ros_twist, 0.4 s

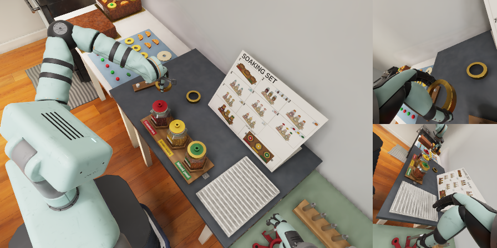R 442 -370 1053, 0 0 -100, 51 86 0, 67, tips 13 0 104, 20 79 106, 6 79 106. L 525 313 998, 2 0 -100, -69 -73 -1, 63, tips 13 -2 105, 20 -77 105, 5 -77 105. Base. Camera 189 -282 1745, 33 42 -84, 81 -59 2

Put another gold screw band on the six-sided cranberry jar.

right_twist: {linear: {x: 0.000, y: -0.001, z: 0.000}, angular: {x: 0.00, y: 0.00, z: 0.00}}
right_gripper: {position: 0.067}
right_thumb: {thumb_x: 0.000, thumb_y: 0.000, thumb_z: 0.000}
right_index: {index_x: 0.000, index_y: 0.000, index_z: 0.000}
right_middle: {middle_x: 0.000, middle_y: 0.000, middle_z: 0.000}
left_twist: {linear: {x: -0.129, y: -0.131, z: 0.026}, angular: {x: -0.01, y: 0.00, z: 0.35}}
left_gripper: {position: 0.048}
left_thumb: {thumb_x: 0.000, thumb_y: 0.000, thumb_z: 0.000}
left_index: {index_x: 0.000, index_y: 0.000, index_z: 0.000}
left_middle: {middle_x: 0.000, middle_y: 0.000, middle_z: 0.000}
cmd_vel: {linear: {x: 0.000, y: 0.000}, angular: {z: 0.000}}
